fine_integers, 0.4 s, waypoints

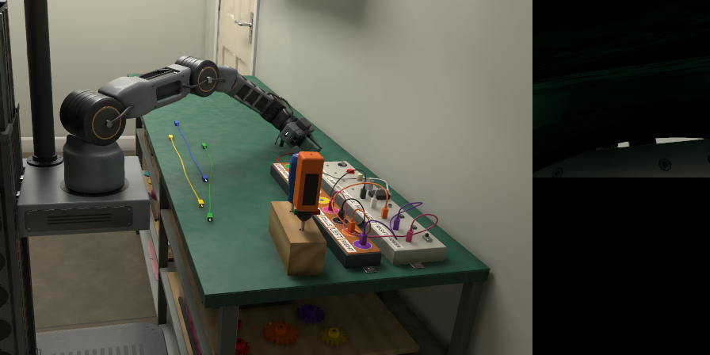R 698 196 22, 57 -65 -50, 75 66 0, 11. Base. Camera 41 -1372 576, 29 89 -36, 96 -28 8
69777,19559,2249,8846,19480,-5134,1092,0,0,0

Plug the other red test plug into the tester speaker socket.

69098,16850,7639,12751,18601,-2638,0,-7,0,1
